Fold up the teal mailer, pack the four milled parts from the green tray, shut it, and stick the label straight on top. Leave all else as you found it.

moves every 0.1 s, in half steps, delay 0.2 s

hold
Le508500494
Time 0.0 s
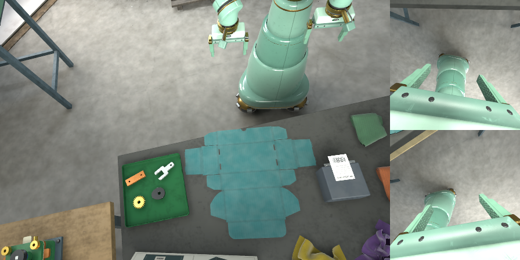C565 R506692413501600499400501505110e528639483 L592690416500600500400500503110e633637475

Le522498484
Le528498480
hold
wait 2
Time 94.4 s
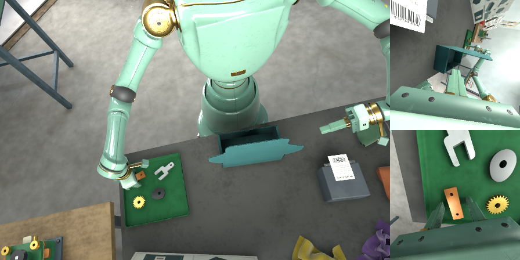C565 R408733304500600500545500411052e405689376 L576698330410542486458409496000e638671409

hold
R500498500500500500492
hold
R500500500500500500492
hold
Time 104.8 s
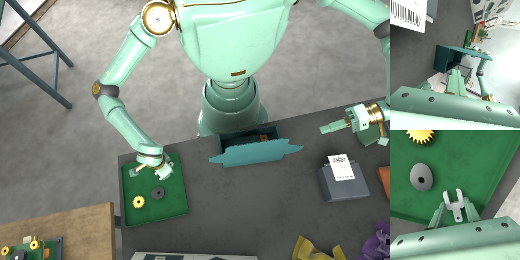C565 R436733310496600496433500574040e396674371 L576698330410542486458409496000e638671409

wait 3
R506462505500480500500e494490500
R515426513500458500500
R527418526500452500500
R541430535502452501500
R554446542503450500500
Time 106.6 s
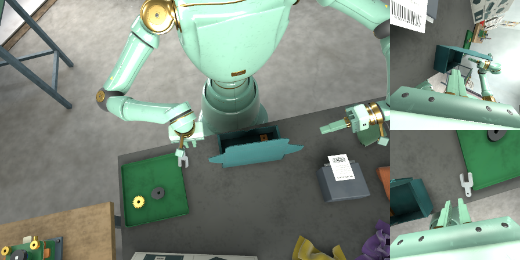C565 R467710328500600494400499493017e403672361 L576698330410542486458409495000e638671408

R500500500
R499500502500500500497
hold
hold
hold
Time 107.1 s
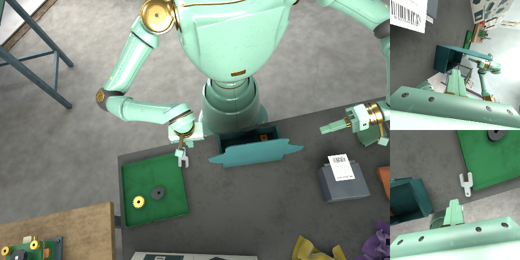C565 R467710328500600494400499493000e402672361 L576698330410542486458409496000e638671409

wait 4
R492520501501500520511
R482538503501500538522
R479542500500500545500
R479542500500500545511e544476453
R479536500500500543500e542470455
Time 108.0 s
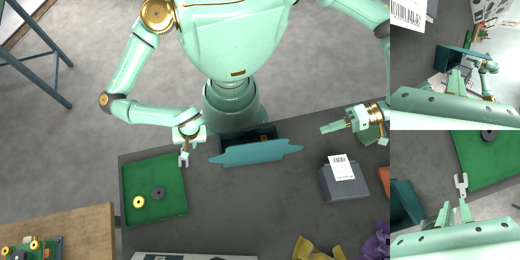C565 R464715328481598495402481493022e406671357 L576698330410542486458409495000e638671409

R479528500501502535500e538474462
R484520500500502524500e529482472
R490512499500500516500e520486483
hold
hold
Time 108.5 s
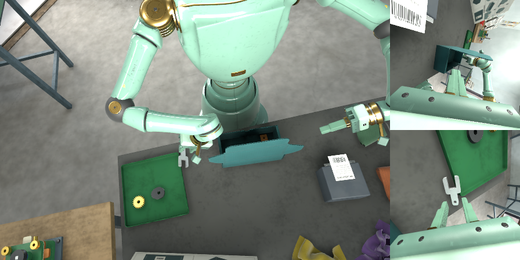C565 R459724328451587496413450494033e416665347 L576698330410542486458409495000e638671409

hold
hold
R489518501e495506506
R480534501e488512511
R482532500
R487522499500500500487
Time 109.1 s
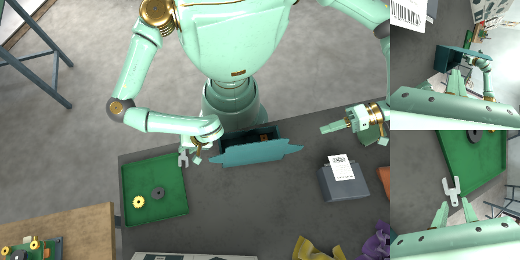C565 R458726328449586496414449494033e417664347 L576698330410542486458409496000e638671409

R494512500
R500504503
hold
hold
hold
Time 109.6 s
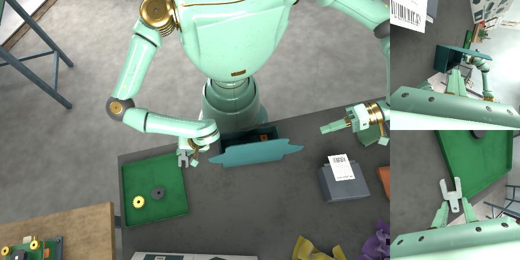C565 R455731327449586496414449494033e415667348 L576698330410542486458409496000e638671409

R499502502503500500476
hold
R500500500500500500500
hold
hold
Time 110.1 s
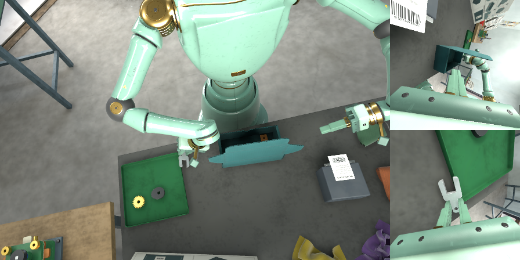C565 R455731327449586497414449494017e415667348 L576698330410542486458409496000e638671409

R502484501
R504466501500500497500
R510444501501498480500
R514428502503498463500
R524426505504498456500
R537434509505498454500e459488528
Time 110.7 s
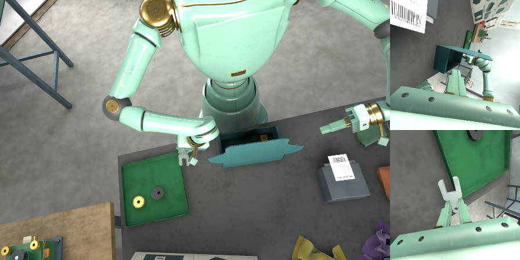C565 R457725328455589497411455493017e412663348 L576698330410542486458409495000e638671409

R557454510505498454500
R573472513504500456500
R587484512502500473500
R601490511
R610492511500500497500
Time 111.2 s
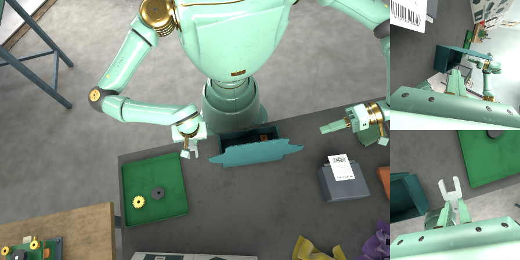C565 R469710330495600500401495490017e403660354 L576698330410542486458409496000e638671409

R607494511e592510453
R606496510e596510459
R607500508e601506466
R607508508e602510477
R604518508e600518489
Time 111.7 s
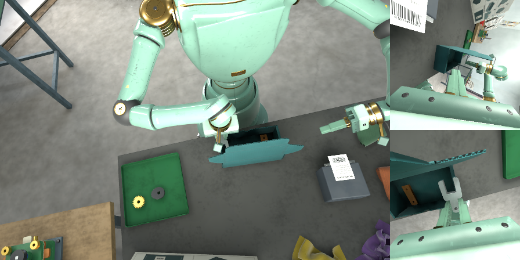C565 R498708333500600500400500490017e427663341 L576698330410542487458409495000e638671408

R591542505e588534502
R572566502e569552518
R544586501
R518594500
R503568500
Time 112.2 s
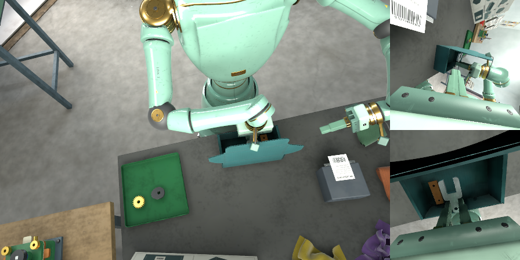C565 R524717334499600501400499490017e452669339 L576698330410542486458409495000e638671408

R499534502
R497520500
R497516500
R499510502
hold
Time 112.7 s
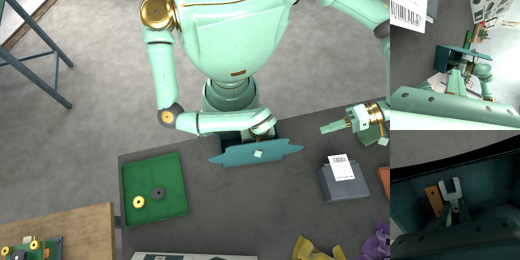C565 R527732334500600500400500490017e455679345 L576698330410542486458409496000e638671409

hold
R499508502499500502510
R499508502499500502509
hold
hold
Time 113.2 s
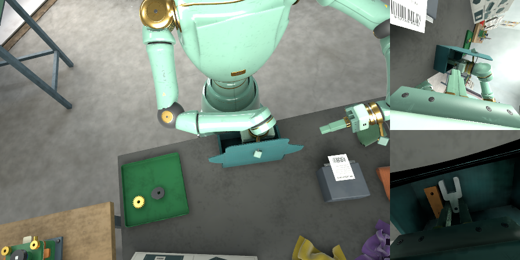C565 R526733334500600501401500490027e455679345 L576698330410542486458409496000e638671409

R498488499
R498462499
R500440500
R500434500e499466480
R483436498
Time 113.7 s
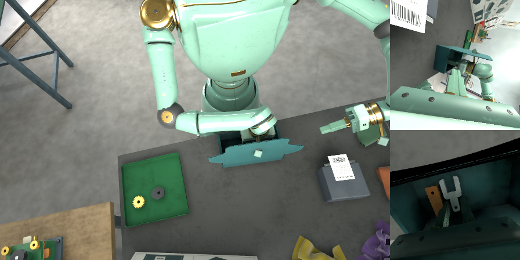C565 R526730334500600500401500490026e455677344 L576698330410542486458409495000e638671409

R453438496
R424446492
R407464491
R399480491e403488514
R397488490e402496524
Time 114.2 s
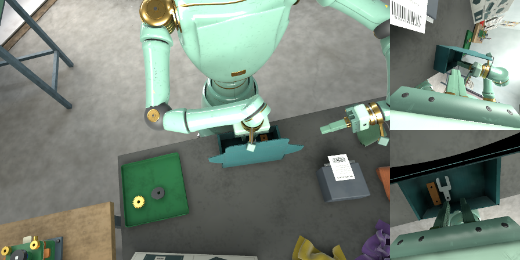C565 R517713333500600500401500490026e445667338 L576698330410542486458409496000e638671409

R396494492
R396498492502500501500
R397498490
R397500490e414492550
R406502487502484501506e427496550
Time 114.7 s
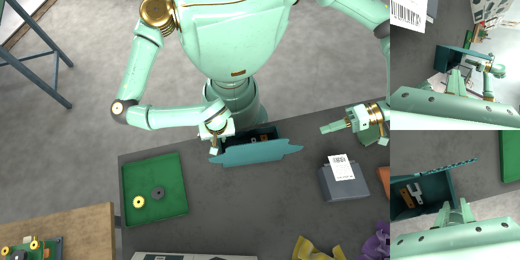C565 R489709330500600500401500490026e418664345 L576698330410542486458409496000e638671409

R422502483502458501500e448498542
R436500473500442500505
R442502466500436500500
R446502461500436500505
R450502457500436500500
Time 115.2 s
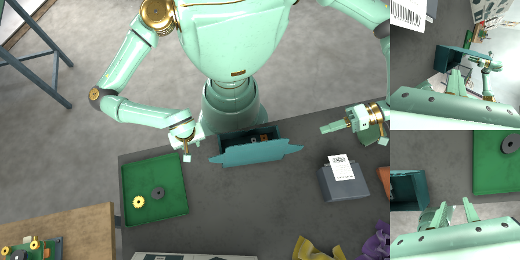C565 R466710325500600500407500464037e401662357 L576698330410542486458409496000e638671409

R450502454500434500506
R453502454500434500500
R454504452500436500505e505516504
R457504449498436499500
R457506449498436499506
